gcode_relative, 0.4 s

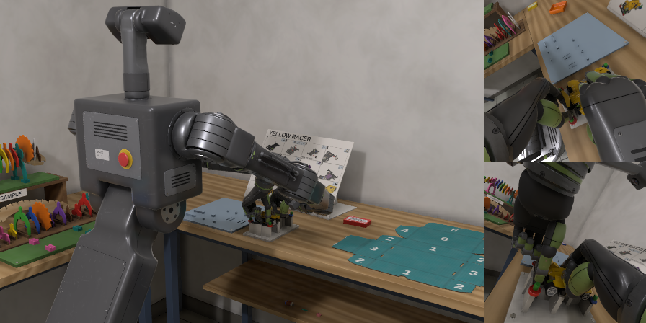R 567 -11 66, -2 68 -73, 23 71 66, 0, tips 21 45 81, 16 53 126, 6 44 75, -10 40 66, -23 39 59. L 513 -29 55, 21 -20 -96, 0 -98 20, 1, tips 16 -35 124, 16 -57 124, 6 -44 74, -10 -40 66, -21 -39 59. Base. Camera -905 -1022 664, 77 59 -23, 61 -80 0

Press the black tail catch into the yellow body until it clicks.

T2 G91 G1 X-3.0 Y0.1 Z-0.5 A0.0 B0.0 C0.0 S6.8
T2 M100 (thumb) -1.8 1.9 -0.3
T2 M100 (index) -1.0 -2.6 1.0
